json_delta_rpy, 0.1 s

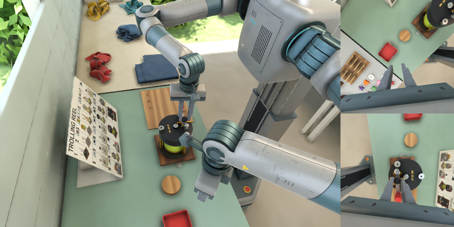R 414 100 215, 0 0 -100, 98 -20 0, 24. L 453 431 265, 0 0 -100, -63 -77 0, 31. Base. Camera 626 639 874, -18 -65 -74, -97 23 3

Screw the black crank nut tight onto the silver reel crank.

{"right": {"rotation": {"roll": 0.0, "pitch": 0.0, "yaw": -10.6}, "grip": 0.14}}
